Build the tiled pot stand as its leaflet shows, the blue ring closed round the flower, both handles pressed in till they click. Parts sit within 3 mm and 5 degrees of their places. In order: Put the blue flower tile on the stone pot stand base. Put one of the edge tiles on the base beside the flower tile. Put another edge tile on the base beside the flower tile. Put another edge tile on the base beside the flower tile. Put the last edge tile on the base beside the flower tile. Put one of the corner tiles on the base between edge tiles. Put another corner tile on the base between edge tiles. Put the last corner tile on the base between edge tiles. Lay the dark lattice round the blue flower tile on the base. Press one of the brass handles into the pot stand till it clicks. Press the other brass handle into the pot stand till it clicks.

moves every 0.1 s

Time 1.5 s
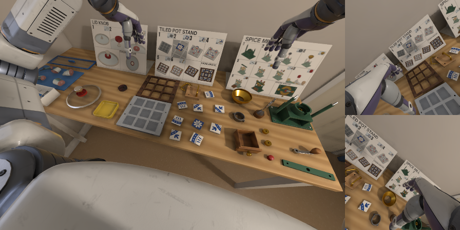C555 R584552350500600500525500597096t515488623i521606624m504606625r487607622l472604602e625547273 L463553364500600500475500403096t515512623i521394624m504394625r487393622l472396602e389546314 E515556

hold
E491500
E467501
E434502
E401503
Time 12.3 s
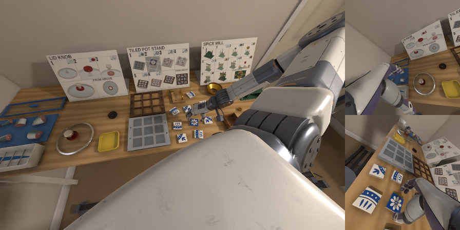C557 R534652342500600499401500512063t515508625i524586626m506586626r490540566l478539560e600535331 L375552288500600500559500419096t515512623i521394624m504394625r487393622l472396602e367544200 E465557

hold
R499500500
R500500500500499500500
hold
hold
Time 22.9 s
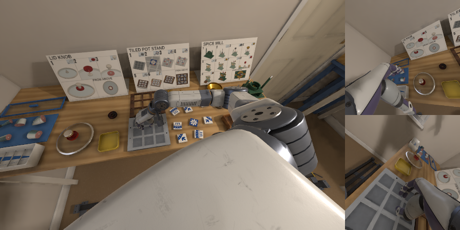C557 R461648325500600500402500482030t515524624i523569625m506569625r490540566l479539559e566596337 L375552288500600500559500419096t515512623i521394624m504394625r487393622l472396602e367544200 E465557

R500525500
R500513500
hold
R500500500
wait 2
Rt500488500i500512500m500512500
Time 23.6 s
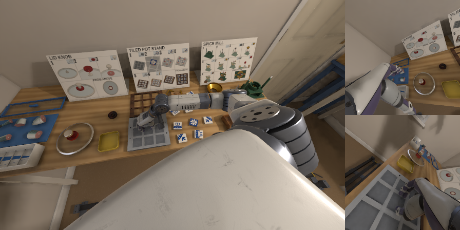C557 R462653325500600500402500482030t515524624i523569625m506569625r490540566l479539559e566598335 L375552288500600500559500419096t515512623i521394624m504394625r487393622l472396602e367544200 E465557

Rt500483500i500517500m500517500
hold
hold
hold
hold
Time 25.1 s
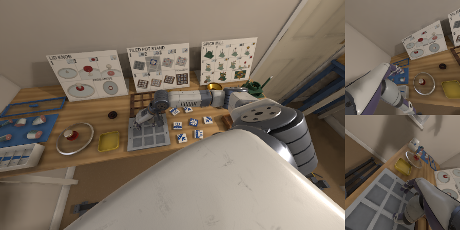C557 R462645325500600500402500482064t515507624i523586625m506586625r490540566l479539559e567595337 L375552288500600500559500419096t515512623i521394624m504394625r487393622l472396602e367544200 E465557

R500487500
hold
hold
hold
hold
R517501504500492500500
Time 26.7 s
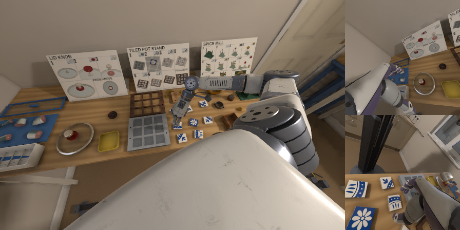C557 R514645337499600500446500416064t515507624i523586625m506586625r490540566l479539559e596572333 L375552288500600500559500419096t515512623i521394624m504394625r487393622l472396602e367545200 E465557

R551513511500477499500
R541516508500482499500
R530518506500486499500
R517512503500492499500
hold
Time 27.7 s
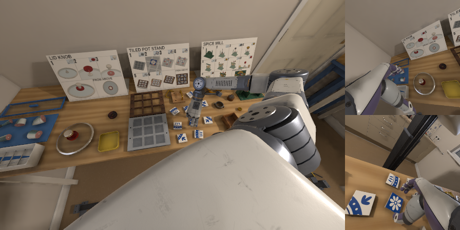C557 R533654342500600500473500404064t515507624i523586625m506586625r490540566l479539559e598571331 L375552288500600500559500419096t515512623i521394624m504394625r487393622l472396602e367544200 E465557

R501520501
R500515500e495505502
R500508500
R500502500
hold
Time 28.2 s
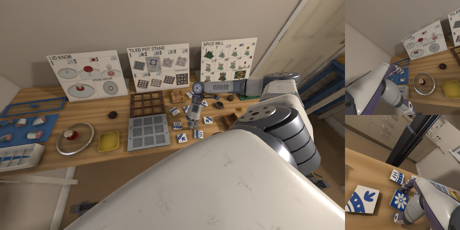C557 R533661342500600500474500403064t515507624i523586625m506586625r490540566l479539559e596574331 L375552288500600500559500419096t515512623i521394624m504394625r487393622l472396602e367545199 E465557

hold
Rt500507500i500495500m500494500
Rt500513500i500488500m500488500
Rt500513500m500488500
Rt500511500i500488500m500488500
Rt500502500i500500499m500500499
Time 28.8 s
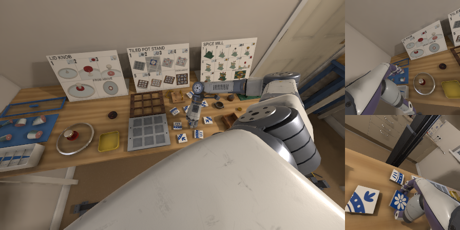C557 R533660342500600500474500403048t515514625i524577626m506577626r490540566l479539559e596574331 L375552288500600500559500419096t515512623i521394624m504394625r487393622l472396602e367545200 E465557

Rt501507499i500499499m500499499r500500498l500500499
Rt501513498i499498499m500498498r500500497l501500497
Ri499496500m500496499
Ri499493500m500493499r500500497
Rr500500497l501500498
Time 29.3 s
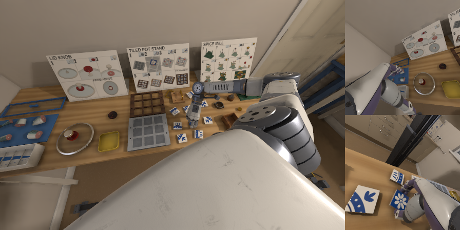C557 R533661342500600500474500403048t515516624i523579625m506579625r490540563l479539557e596574331 L375552288500600500559500419096t515512623i521394624m504394625r487393622l472396602e367545199 E465557

R500498500l501500498
R500490500r500500497l500500498
R498481500500501500500t501512499l500500498
R489476498500505500500
R479475496500510500500i500494499r500501497l500501498
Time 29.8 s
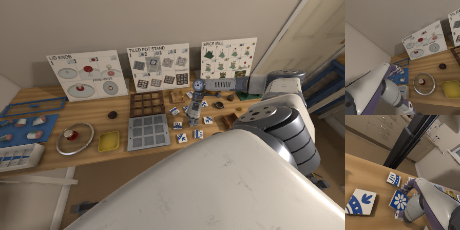C557 R531654342500600500471500404048t515515624i523578626m507578625r490540559l479539554e598571331 L375552288500600500559500419096t515512623i521394624m504394625r487393622l472396602e367545199 E465557

R466480493500515500500
R457488491500519500500
R452495490499521500500
R451498490500522500500r499501499l500501499
R451499489500523501500
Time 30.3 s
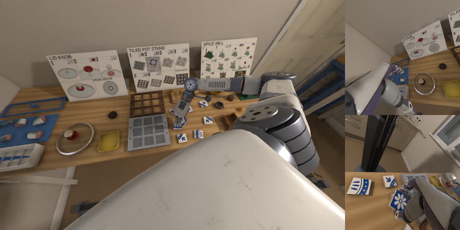C557 R510648337501600500441500419048t515515625i524578625m507578625r490541557l479540552e593575333 L375552288500600500559500419096t515512623i521394624m504394625r487393622l472396602e367545199 E465557

R452500489500523501500e484513507
R451500489500522501500r500502499l500501499
R450500490500522501500
R451500489500522500500
R452500489501522500500
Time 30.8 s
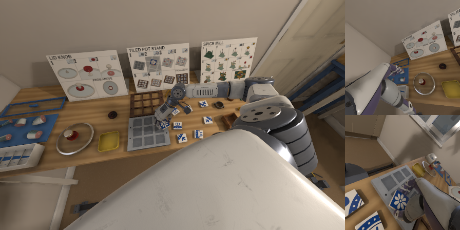C557 R484648331501600499414500450048t515515625i524578625m507578625r490543556l478542551e582584337 L375552288500600500559500419096t515512623i521394624m504394625r487393622l472396602e367544200 E465557

R452503489501522501500
R455508490500521501500
R463512492500517500500
R474513495501513500500
R487509498
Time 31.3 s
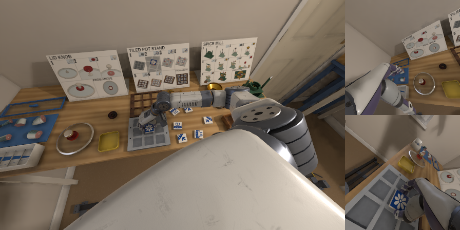C557 R463652326500600499402500480048t515515625i524578625m507578625r490543556l478542551e568596336 L375552288500600500559500419096t515512623i521394624m504394625r487393622l472396602e367544200 E465557

R496503499
hold
hold
hold
hold
hold
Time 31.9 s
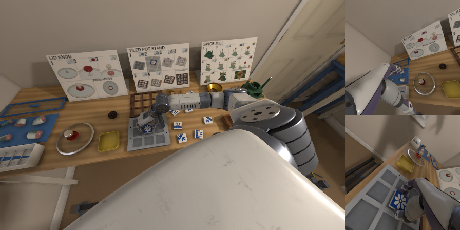C557 R462653326500600500402500482048t515515625i524578625m507578625r490543556l478542551e567597336 L375552288500600500559500419096t515512623i521394624m504394625r487393622l472396602e367544200 E465557

hold
R501500500
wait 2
R500500500
hold
R500501500
R500504500
R499506499
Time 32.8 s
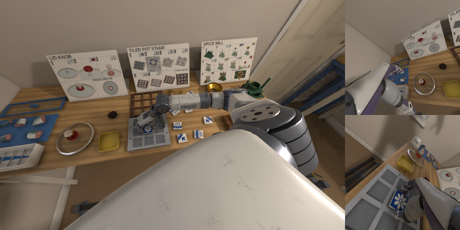C557 R462653326500600500402500482048t515515625i524578625m507578625r490543556l478542551e567597335 L375552288500600500559500419096t515512623i521394624m504394625r487393622l472396602e367544200 E465557

R499506499
R500505499
hold
hold
hold
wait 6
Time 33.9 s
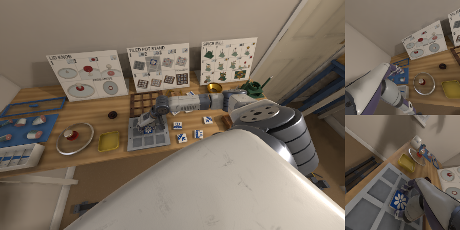C557 R462656325500600500402500482048t515515625i524578625m507578625r490543556l478542551e567598335 L375552288500600500559500419096t515512623i521394624m504394625r487393622l472396602e367544200 E465557

Rt500506499i500497499m500497499
Rt501500500i500499500m500499500
Rt500498500i500502500m500502500
Rt500496500i500505500m500504500
Rt500493500i500509500m500509500r500499502l500499501
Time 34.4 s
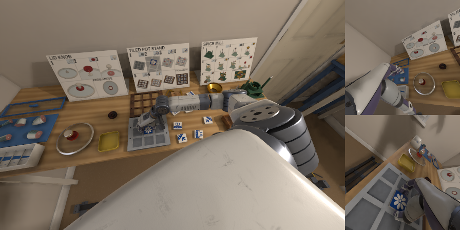C557 R462656325500600500402500482054t515512624i524581625m507581625r490543556l478542551e567598335 L375552288500600500559500419096t515512623i521394624m504394625r487393622l472396602e367544200 E465557

Ri500507500m500507500r500497504l501497503
Rt500496500r500499505l500499504
Rt500499500r500499503l500499503
R499495500r500501504l501499505
R500486500r500501504
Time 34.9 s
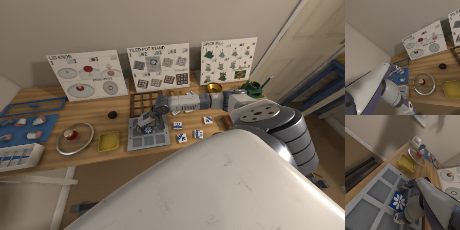C557 R462654325500600500402500482065t515507625i524587625m507587625r490541562l478539556e567598335 L375552288500600500559500419096t515512623i521394624m504394625r487393622l472396602e367544200 E465557

R508480501r500501503l501500504
R522481504500502500500r500500502l500500502
R535486508500504500500
R546493510499505500500r500499501l500500501
R551498511499505500500
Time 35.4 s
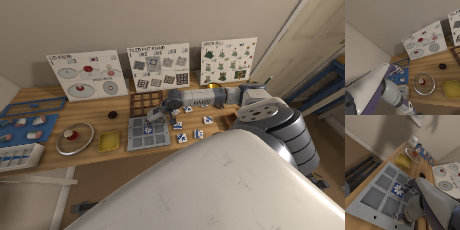C557 R478647329500600500401500488065t515507625i524587625m507587625r490541565l479539559e580589335 L375552288500600500559500419096t515512623i521394624m504394625r487393622l472396602e367545200 E465557

R552500510500505500500r500499501
R552502510500505500500
R551505510500505499500r500499501
R545509509499505499500
R533515507499504500500
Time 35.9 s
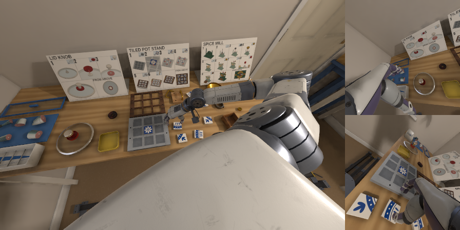C557 R503649335500600500400500497065t515507625i524587625m507587625r490540566l479539560e601570328 L375552288500600500559500419096t515512623i521394624m504394625r487393622l472396602e367545200 E465557

R520514505500502500500
R508508502
hold
R500500500
hold
hold
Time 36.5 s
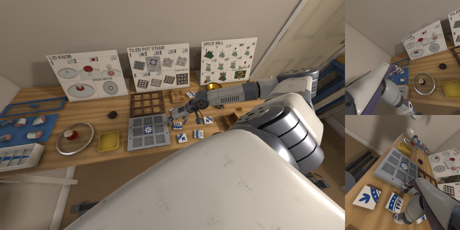C557 R507652335500600500400500498065t515507625i524587625m507587625r490540566l479539560e603567327 L375552288500600500559500419096t515512623i521394624m504394625r487393622l472396602e367544200 E465557

hold
R500510500
R500519500
R500520500
R500515501
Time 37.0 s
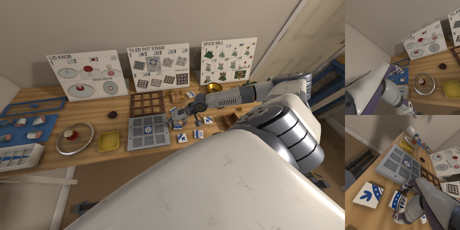C557 R507659335500600500400500498065t515507625i524587625m507587625r490540566l479539560e602571327 L375552288500600500559500419096t515512623i521394624m504394625r487393622l472396602e367544200 E465557

R500508500
hold
hold
hold
Rt500505500i500494500m500494500
Rt500512500i500488500m500488500
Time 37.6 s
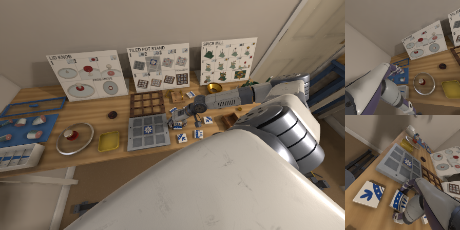C557 R507660335500600500400500498063t515508625i524586625m507586626r490540566l479539560e602572327 L375552288500600500559500419096t515512623i521394624m504394625r487393622l472396602e367544200 E465557

Ri500488500m500488500
Rt500511500i500488500m500488500
Rt500501500i499500500m499499500
Rt500506499i499499499m499499498r500500498l500500499
Rt501512498i499498499m499497498r500500497l501500497
